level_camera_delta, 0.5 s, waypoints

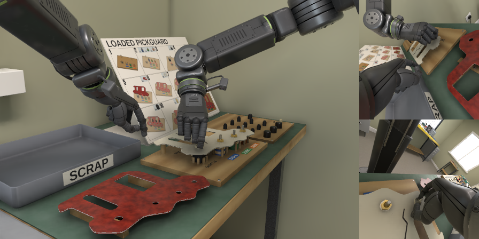R 43 242 652, 0 100 -7, 2 -7 -100, 6, tips 15 25 90, 15 52 90, 5 37 57, -8 34 51, -18 33 47. L -115 207 615, -11 99 8, -62 0 -78, 0, tips 28 -66 80, 24 -92 102, 5 -33 54, -8 -32 50, -19 -32 46. Base. Camera 273, 0 26 96, 100 -1 0

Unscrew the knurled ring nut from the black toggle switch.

R500499499501578500505t499497500i499503500m500500502r500500500l500500500 L500500500500500500501t500500500i500501500m500500500r500500500l500500500 B500500500
